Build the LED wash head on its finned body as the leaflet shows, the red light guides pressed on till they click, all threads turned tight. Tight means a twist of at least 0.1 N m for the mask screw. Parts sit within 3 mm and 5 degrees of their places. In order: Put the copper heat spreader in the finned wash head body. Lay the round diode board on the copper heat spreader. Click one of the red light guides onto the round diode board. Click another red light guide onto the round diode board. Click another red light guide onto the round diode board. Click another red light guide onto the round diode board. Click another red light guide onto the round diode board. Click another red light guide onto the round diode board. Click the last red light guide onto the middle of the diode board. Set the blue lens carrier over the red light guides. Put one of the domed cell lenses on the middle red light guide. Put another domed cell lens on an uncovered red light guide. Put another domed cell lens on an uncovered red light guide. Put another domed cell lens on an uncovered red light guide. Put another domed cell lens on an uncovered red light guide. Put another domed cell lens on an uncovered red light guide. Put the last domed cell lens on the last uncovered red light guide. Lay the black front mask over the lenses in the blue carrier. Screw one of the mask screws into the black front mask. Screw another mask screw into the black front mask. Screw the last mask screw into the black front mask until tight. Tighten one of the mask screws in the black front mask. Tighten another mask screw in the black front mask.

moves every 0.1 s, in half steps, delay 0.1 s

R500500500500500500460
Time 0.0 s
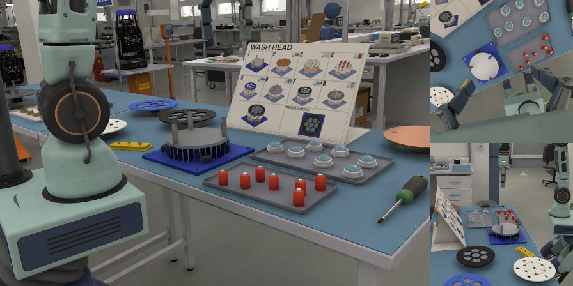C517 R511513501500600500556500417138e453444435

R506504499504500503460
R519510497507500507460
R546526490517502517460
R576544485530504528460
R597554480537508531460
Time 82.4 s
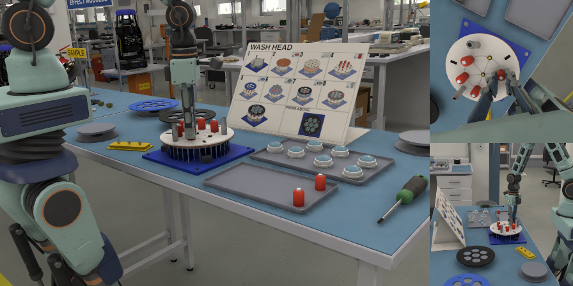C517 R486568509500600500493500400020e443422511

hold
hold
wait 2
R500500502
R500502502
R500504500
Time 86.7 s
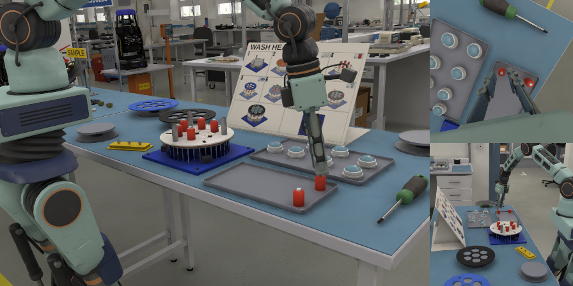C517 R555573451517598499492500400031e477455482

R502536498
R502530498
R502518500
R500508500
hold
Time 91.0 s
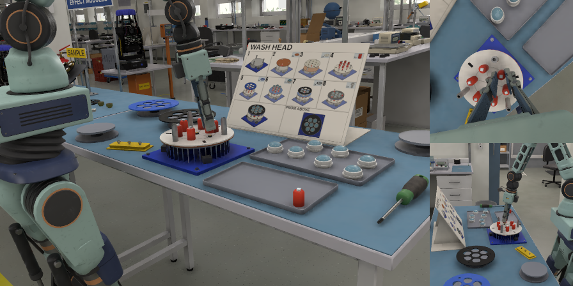C517 R498564512517598505527500404020e441420505

R500514500
R500516500
R500518500
R498520500
R500522500
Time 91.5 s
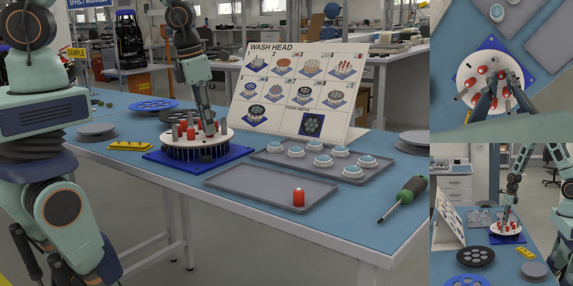C517 R498567512517598505527500404020e444421505

R500526500
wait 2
R500524500
R500518500
R500510500
R500500500
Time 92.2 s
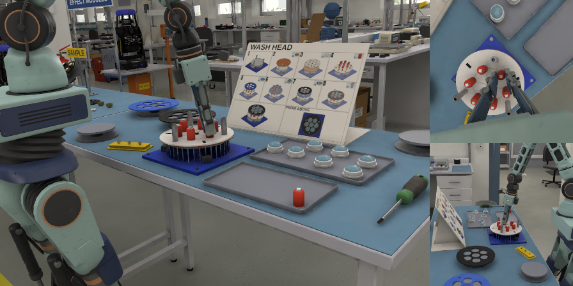C517 R498567512518598505527500404020e444421505

R500496500
R500492500
hold
R500494502
hold
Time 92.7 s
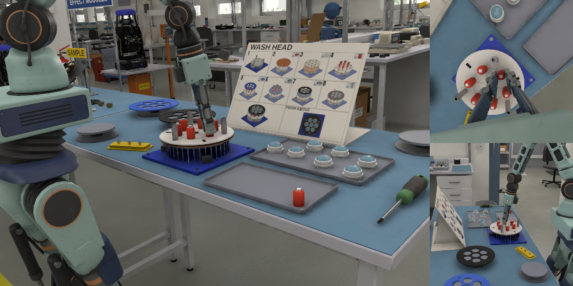C517 R498567512517598505527500404020e443421506

hold
hold
R498502500
R498504500500500502510
R500504500
hold
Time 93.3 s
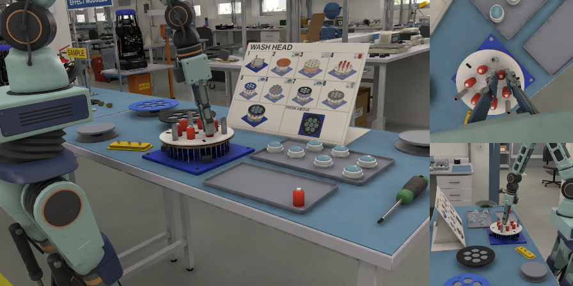C517 R498567512517598504527499404021e444421506

hold
R500496500
R500474500
R500452498
R504452490500506498500
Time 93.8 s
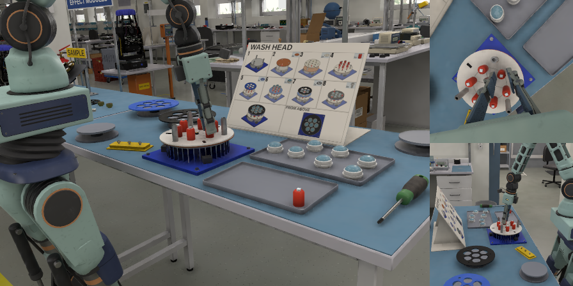C517 R498565512517599504527500404030e442420506

R514464478500516500500
R531480449500534500500
R544494422500550500500
R550502409500558500500
R555502408500560500500
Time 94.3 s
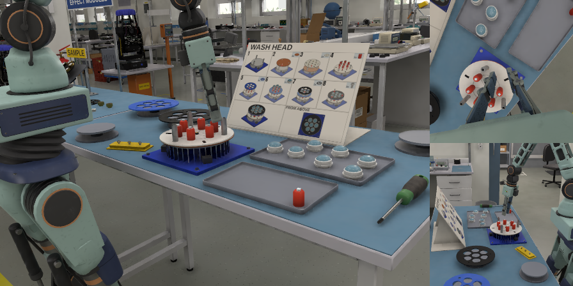C517 R504556501518598500503500400030e438418505

R555500406500562500500
R553500408500560500500
R553500408498560500500
R553500406498562498500e555540512
R552500410498560498500e557546508
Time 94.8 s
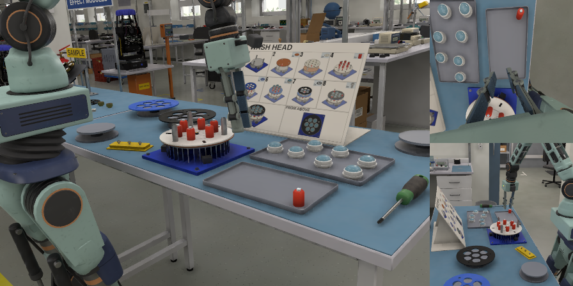C517 R519556475514599492447500415030e451426505

R552502410498560500500e560552496
R553510406498562500500
R553522406498560500500
R552552412498558498500
R549578415498556498500
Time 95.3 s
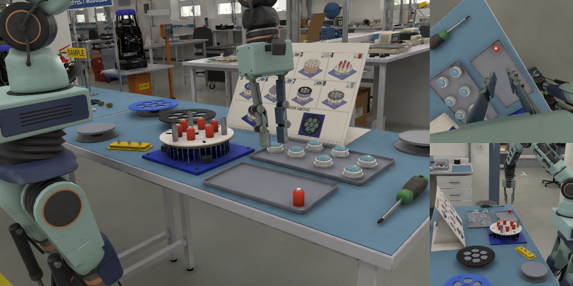C517 R533559450506599485409499459030e469442503

R535572437498540498500
R520546465498522498500
R508518487498510498500
hold
R500502500500500498500
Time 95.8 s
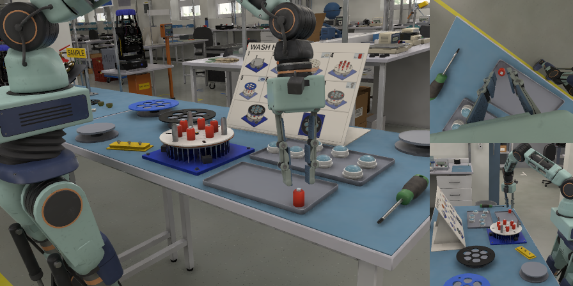C517 R542573435501598483400499490030e481462496

hold
hold
hold
R500506500
R500514500
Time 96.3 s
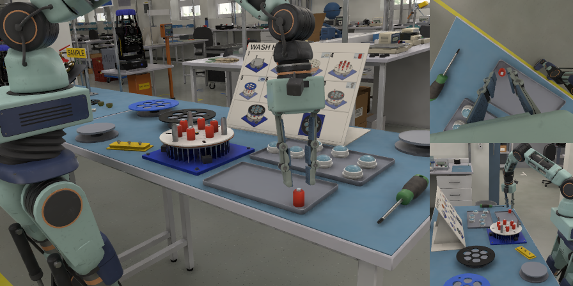C517 R542573435502599483400500490030e481461496

R500528502
R500534502
R500530500
R498518500
R500508500
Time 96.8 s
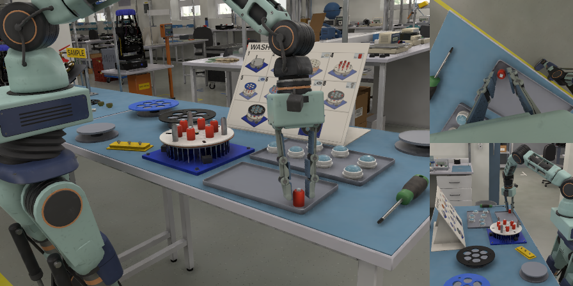C517 R542581435502599483400500490030e483465495

R500502500
hold
R500500500500500500469
hold
hold
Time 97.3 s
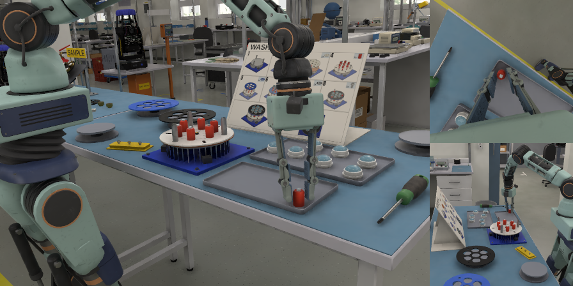C517 R542581435502599483400500490026e483466495

hold
hold
hold
hold
hold
R492486511
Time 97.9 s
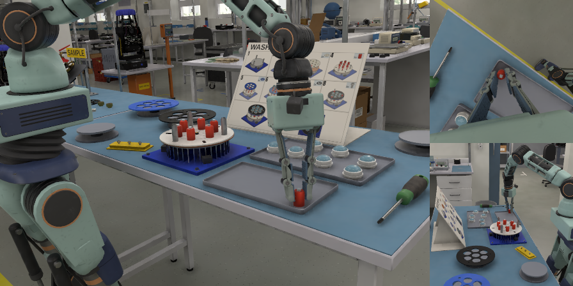C517 R542581435502599483400500490020e483466495

R483470525500498500500
R474446544500496500500
R463430559500496500500
R460422568500496502500
R457424570
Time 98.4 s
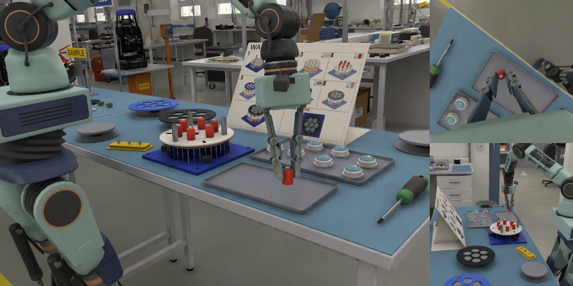C517 R536570444503598483401501488020e477453503

R457430572502496502500
R454440577
R449464584500496502500
R445486592500494502500
R443498596500494502500
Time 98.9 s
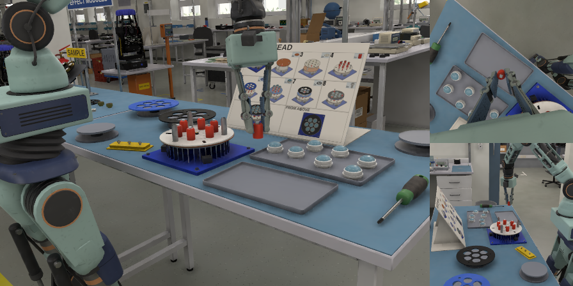C517 R523554465504598483401501484020e460435516

R443500592500496502500
R443500592500496502500
R443500596502494502500
R443500594502494502500
R443500592500494502500
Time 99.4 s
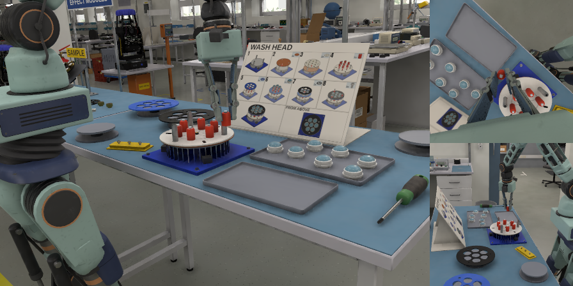C517 R507553491504598483402501479020e443427528

R443500594500494500500
R445502594502496500500
R451514581502496502500
R460530566500496502500
R477546539
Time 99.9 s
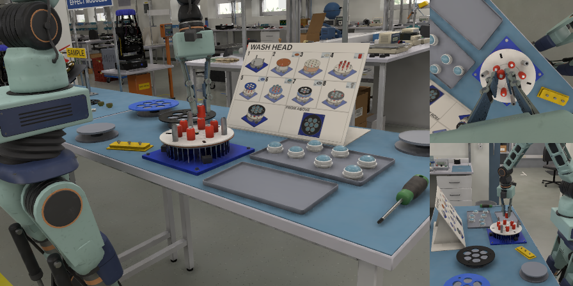C517 R492555516505598483403500474020e428423536

R493552515
R500534502
R500512498
hold
hold
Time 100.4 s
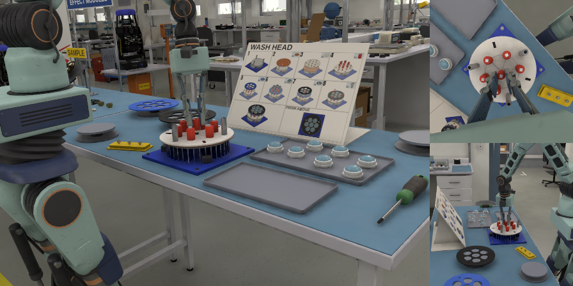C517 R489564521505598483404500473020e431427541

R500500500
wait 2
R500504500
R500508502502500500500
R500512502
R500516500
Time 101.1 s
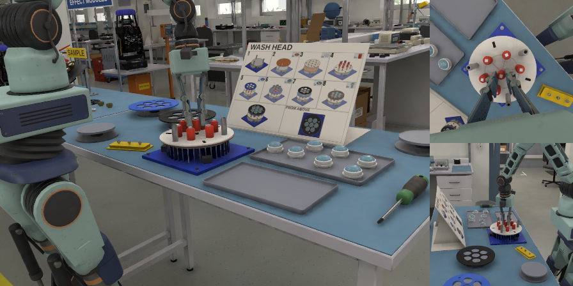C517 R489565522505599484404500473020e432427541

R500520500
R500520502
R500522502
R500526502
hold
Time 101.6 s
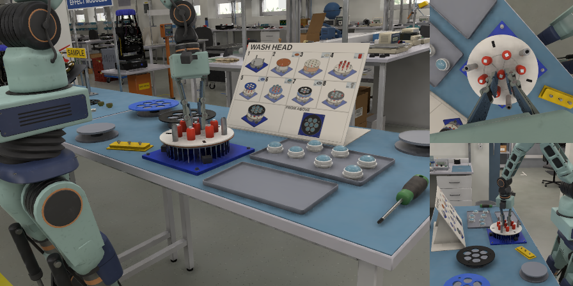C517 R489567522505599484404500473020e434429542

hold
R500524502
R500518502
R500508502
R500500502
R500494502
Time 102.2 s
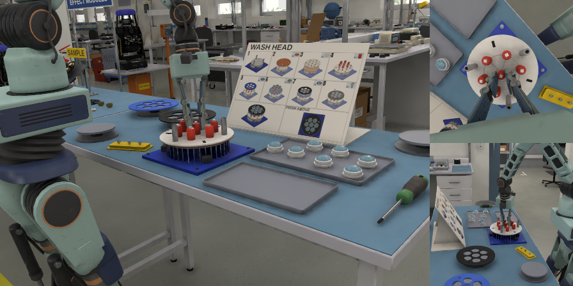C517 R489567522505599484404500473020e433429542

R500492502
R498492502
hold
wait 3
R500500502
R500504502500500500510
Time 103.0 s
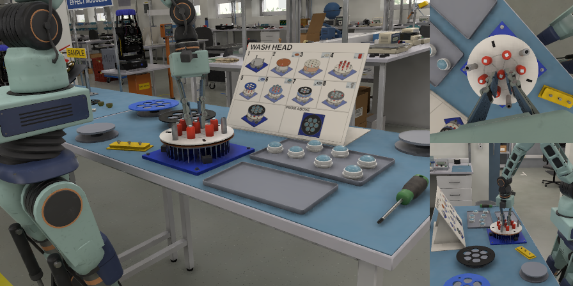C517 R489566522505599484404500473020e433428542

hold
hold
hold
R500496500
R500476500
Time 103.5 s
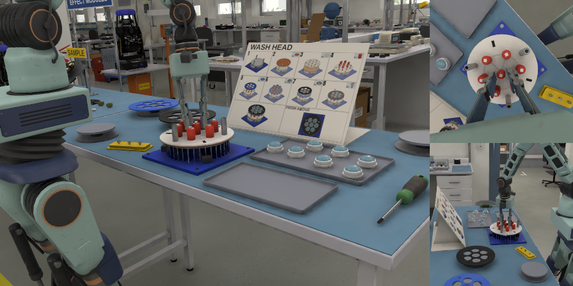C517 R489567522505599484404500473030e433428542

R498454502
R494452509
R492464525500500500540
R482480556502502502540
R471494584504502503540
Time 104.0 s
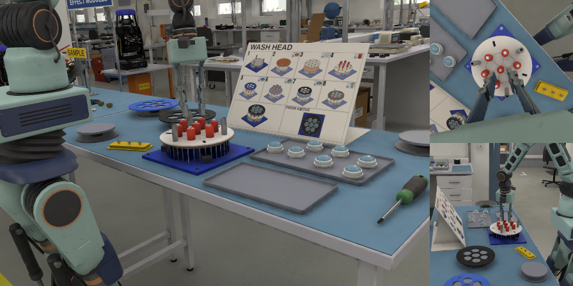C517 R488557524505599484404501473031e425424539

R466500600504502501540
R464502599502502500533e461512536
R464502599504502501500
R464502603504504501500
R464500601504504503500
